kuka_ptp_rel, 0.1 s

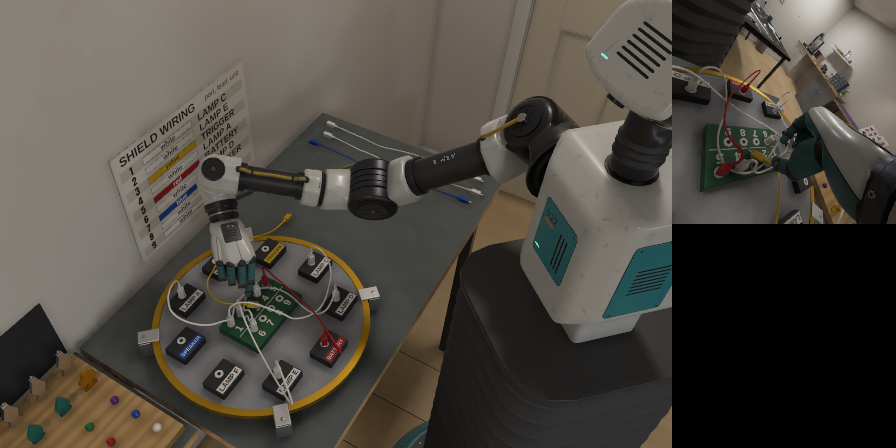R joints 44 25 56 71 -112 -99, 513 -297 133, 6 27 -96, -18 95 25, 13, tips 15 28 124, 15 67 125, 6 44 74, -10 40 66, -22 39 60. Torso joints 434. Base. Camera 525 516 1142, -17 -67 -72, -97 24 0

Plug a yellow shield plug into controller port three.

PTP_REL {A1 1.76, A2 -0.91, A3 -2.73, A4 -2.33, A5 -0.06, A6 2.81}
GRIP(12.6)
